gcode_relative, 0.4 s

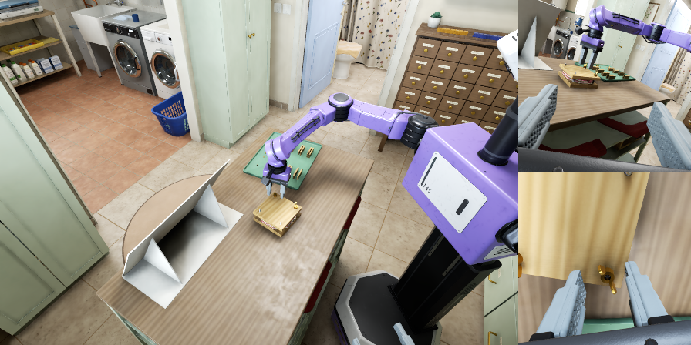R 561 -282 76, 0 1 -100, 87 -49 -1, 42. L 467 285 162, 8 -100 6, -99 -7 13, 94. Base. Camera 771 449 868, -14 -73 -67, -98 20 -1

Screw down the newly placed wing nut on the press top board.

T1 G91 G1 X-0.2 Y-0.4 Z0.1 A0.0 B0.0 C-0.1 S0.0
